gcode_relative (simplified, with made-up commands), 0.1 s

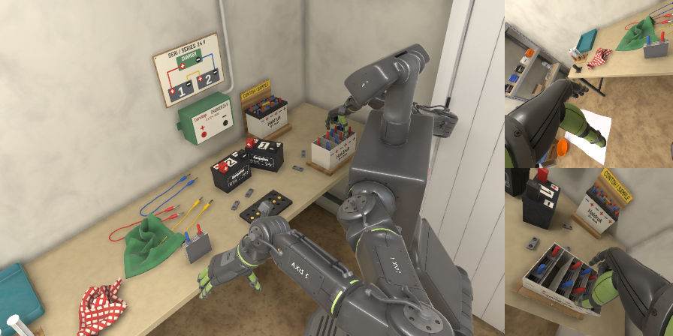R 276 -538 148, 0 0 -100, 91 -41 0, 50, tips 15 2 125, 15 92 126, 6 43 70, -10 42 60, -22 40 55. L 297 399 305, -1 1 -100, -96 -29 1, 96, tips 15 12 123, 21 -106 124, 4 -106 125, -13 -107 122, -28 -104 102. Base. Camera -21 816 1040, 37 -70 -61, -91 -40 -10

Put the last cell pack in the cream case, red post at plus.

T1 G91 G1 X-0.3 Y0.6 Z9.0 A0.0 B0.0 C0.0 S49.9
